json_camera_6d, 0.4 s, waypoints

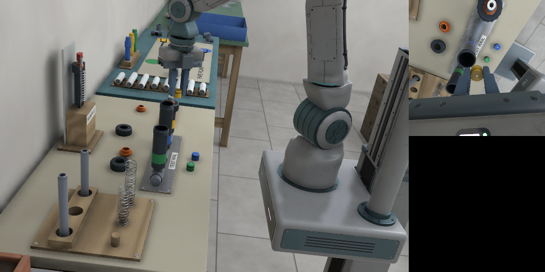R -74 -124 1189, -12 89 44, 87 -12 48, 22. Camera 1469, 12 -89 -44
{"arm": {"position": [-0.074, -0.124, 1.189], "rotation": [-0.478, -0.435, 0.763, 0.871, -0.119, 0.477], "gripper": 0.022}}

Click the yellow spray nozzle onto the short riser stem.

{"arm": {"position": [-0.088, -0.170, 1.265], "rotation": [-0.477, -0.438, 0.762, 0.871, -0.120, 0.476], "gripper": 0.012}}
